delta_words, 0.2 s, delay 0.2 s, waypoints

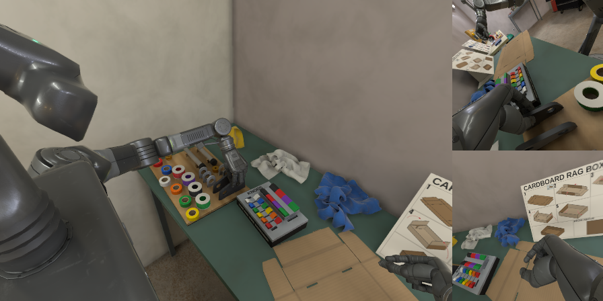R 355 532 274, -52 62 59, 84 26 47, 3, tips 15 33 124, 16 60 125, 6 44 74, -10 40 66, -21 39 60. L 10 661 673, -1 100 0, -56 0 83, 4, tips 15 -36 125, 24 -55 126, 6 -56 125, -10 -40 65, -21 -39 59. Base. Camera 741, -2 60 80, 100 3 0

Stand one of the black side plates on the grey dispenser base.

R down 1 away 1 tipaway 0 open 1t501500499i500500500m500499500r500500499l500500500 L up 1 tipaway 0 close 4t502476491i497513495m499509496r500500498l501500498 B499501500
